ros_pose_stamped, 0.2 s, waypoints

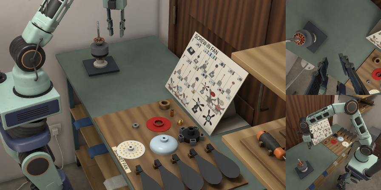R 509 252 264, 1 0 -100, 70 -72 0, 38. Base. Camera -299 -1432 1122, 41 73 -54, 87 -49 -1
pose: {position: {x: 0.5094, y: 0.2518, z: 0.2636}, orientation: {x: 0.927, y: 0.376, z: 0.004, w: 0.000}}
gripper: {position: 0.0383}
base: {forward: 0.0000, left: 0.0000, turn_left: 0.000}

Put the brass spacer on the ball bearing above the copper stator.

pose: {position: {x: 0.5184, y: 0.1913, z: 0.2413}, orientation: {x: 0.949, y: 0.315, z: 0.002, w: 0.002}}
base: {forward: -0.0001, left: 0.0002, turn_left: 0.000}
